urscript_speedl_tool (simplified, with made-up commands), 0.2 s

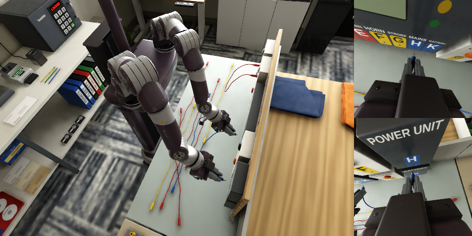R 66 792 232, 60 77 -22, -36 2 -93, 11. L 169 907 485, 60 77 -24, -36 -1 -93, 11. Base. Camera 1031, -10 84 54, 99 12 0

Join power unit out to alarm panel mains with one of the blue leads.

right: speedl(in_tool([0.009, 0.005, 0.008, 0.00, 0.00, 0.00]), a=5)
right: rq_move(255)
left: speedl(in_tool([0.015, -0.003, 0.012, 0.00, 0.00, 0.00]), a=5)
left: rq_move(255)
set_base([0.000, 0.000, 0.00])
